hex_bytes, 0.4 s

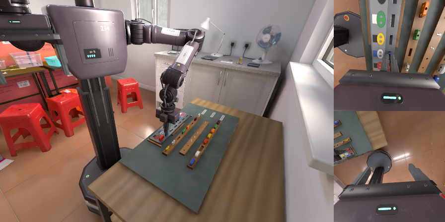R -307 113 353, 0 100 0, -75 0 -66, 110. L 16 481 621, 0 100 0, 83 0 -55, 3. Base. Camera 536, 2 50 86, 100 -3 0

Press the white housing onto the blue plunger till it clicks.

8008008008008008000007FD7FF7DE800800800E28800800800
